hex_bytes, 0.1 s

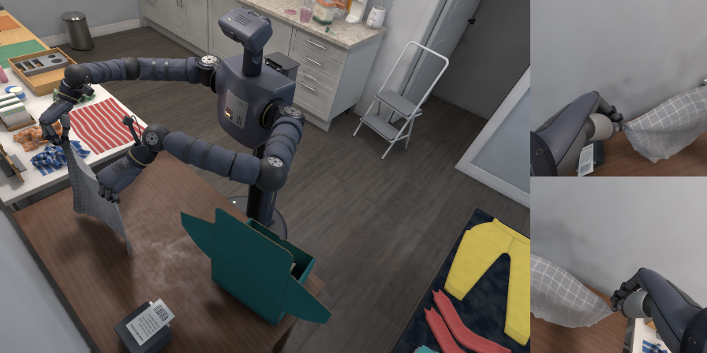R -581 722 796, 9 95 -28, -66 -15 -73, 0, tips 15 46 124, 22 51 126, 5 51 125, -13 47 122, -28 49 110. L -360 708 593, -29 95 7, 66 15 73, 0, tips 13 -46 124, 21 -52 126, 4 -48 126, -12 -47 122, -28 -49 109. Base. Camera 1057, 8 71 70, 99 -11 0

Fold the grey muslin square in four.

7F97A7828800800800FE78008008008008008008008008008008008008008008007F985A825800800800FFF800800800800800800800800800800800800800800800800800800
